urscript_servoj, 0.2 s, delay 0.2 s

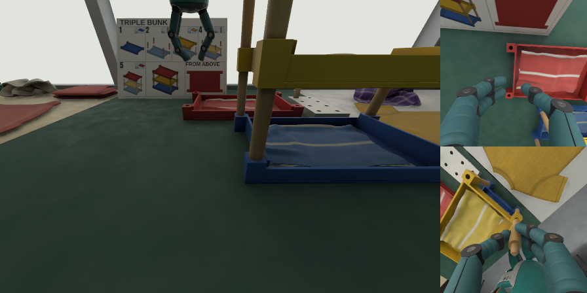R joints 114 111 -60 128 -59 98 3, 344 -328 244, 4 5 -100, -70 -71 -6, 6, tips 0 -12 145, 12 10 146, -12 13 146. L joints 122 30 -80 41 -81 95 -53, 656 73 149, 0 0 -100, 0 -100 0, 24, tips 0 21 146, 12 -20 147, -12 -20 147. Torso joints 399. Base. Head 0 32. Camera 187 0 146, 85 0 -53, 0 -100 0
servoj([1.9833, 1.9422, -1.0512, 2.2344, -1.0294, 1.7077, 0.0523]) # right
rq_move(242) # right
set_thumb([0.000, -0.012, 0.145]) # right
set_index([0.012, 0.010, 0.146]) # right
set_middle([-0.012, 0.013, 0.146]) # right
servoj([2.1238, 0.5307, -1.3946, 0.7076, -1.4155, 1.6538, -0.9297]) # left
rq_move(206) # left
set_thumb([0.000, 0.021, 0.146]) # left
set_index([0.012, -0.020, 0.147]) # left
set_middle([-0.012, -0.020, 0.147]) # left
set_torso([0.399])
set_base([0.000, 0.000, 0.0000])
set_head([0.0011, 0.5576])

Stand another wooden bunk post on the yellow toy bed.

servoj([1.9592, 1.9643, -1.0646, 2.2650, -1.0513, 1.6581, 0.0431]) # right
rq_move(255) # right
set_thumb([0.000, -0.003, 0.141]) # right
set_index([0.012, 0.005, 0.144]) # right
set_middle([-0.012, 0.002, 0.142]) # right
